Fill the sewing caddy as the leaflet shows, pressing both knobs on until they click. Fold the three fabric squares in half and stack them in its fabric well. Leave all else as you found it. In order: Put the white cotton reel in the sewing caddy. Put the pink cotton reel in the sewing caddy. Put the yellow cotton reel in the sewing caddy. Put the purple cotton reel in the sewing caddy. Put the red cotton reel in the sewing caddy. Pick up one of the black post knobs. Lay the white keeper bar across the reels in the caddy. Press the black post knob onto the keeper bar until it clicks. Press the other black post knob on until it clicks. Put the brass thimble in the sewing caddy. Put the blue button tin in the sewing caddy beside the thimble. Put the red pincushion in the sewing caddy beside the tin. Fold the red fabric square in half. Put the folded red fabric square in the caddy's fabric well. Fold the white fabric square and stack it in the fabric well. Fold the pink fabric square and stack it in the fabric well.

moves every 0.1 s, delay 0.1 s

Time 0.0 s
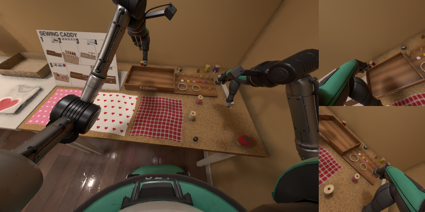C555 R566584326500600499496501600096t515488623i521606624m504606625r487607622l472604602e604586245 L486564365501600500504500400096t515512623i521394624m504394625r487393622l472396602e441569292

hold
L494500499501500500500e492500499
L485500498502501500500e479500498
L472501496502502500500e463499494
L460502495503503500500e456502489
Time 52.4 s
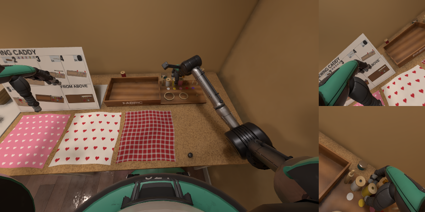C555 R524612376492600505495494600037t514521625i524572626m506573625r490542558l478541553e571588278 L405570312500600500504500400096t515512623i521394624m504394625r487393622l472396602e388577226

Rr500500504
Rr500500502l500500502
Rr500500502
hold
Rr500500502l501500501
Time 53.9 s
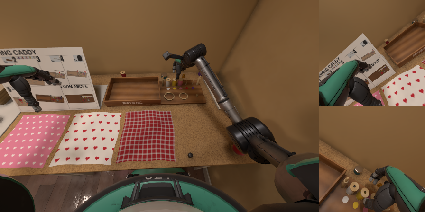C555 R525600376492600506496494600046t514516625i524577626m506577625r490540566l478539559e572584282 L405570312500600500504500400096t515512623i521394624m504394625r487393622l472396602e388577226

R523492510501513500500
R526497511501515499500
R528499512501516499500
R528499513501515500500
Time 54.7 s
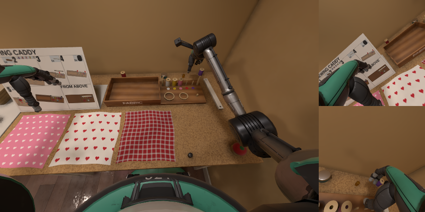C555 R546596386495599510535492593046t514516625i524577626m506577625r490540566l478539559e573580286 L405570312500600500504500400096t515512623i521394624m504394625r487393622l472396602e388577226

R527499513502515499500
R527500514502515500500
R526501515501515500500
R525503515500515500500
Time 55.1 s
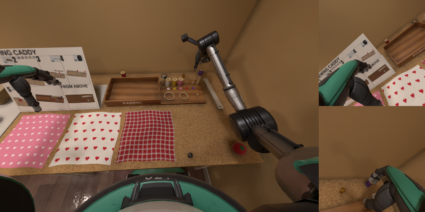C555 R558595392498599513555490583046t514516625i524577626m506577625r490540566l478539559e572577288 L405570312500600500504500400096t515512623i521394624m504394625r487393622l472396602e388577226

R523504517500515501500
R522506518501515502500
R520509518501513502500
R515515515500510501500
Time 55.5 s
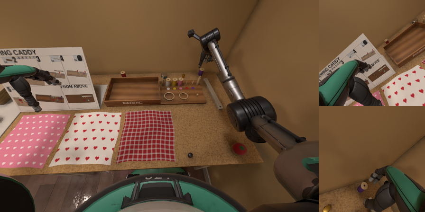C555 R568598399499599513572491569046t514516625i524577626m506577625r490540566l478539559e569570294 L405570312500600500504500400096t515512623i521394624m504394625r487393622l472396602e388577226

R510518511500507500500
R503518506
R501514503
hold
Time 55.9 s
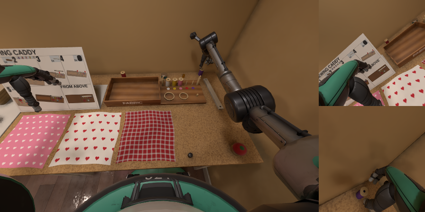C555 R573604404500599513579492561046t514516625i524577626m506577625r490540566l478539559e565565298 L405570312500600500504500400096t515512623i521394624m504394625r487393622l472396602e388577226

hold
R499500500
hold
hold
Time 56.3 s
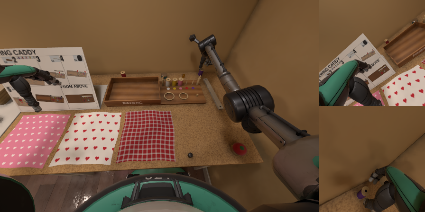C555 R573606405500599513579492561046t514516625i524577626m506577625r490540566l478539559e565565298 L405570312500600500504500400096t515512623i521394624m504394625r487393622l472396602e388577226

hold
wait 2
R500502500
R501504500
R501505501
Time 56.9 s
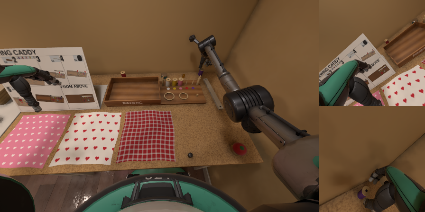C555 R573607405500599513579492561046t514516625i524577626m506577625r490540566l478539559e565565298 L405570312500600500504500400096t515512623i521394624m504394625r487393622l472396602e388577226

R500505501
R499505501
R500505500
R501505500
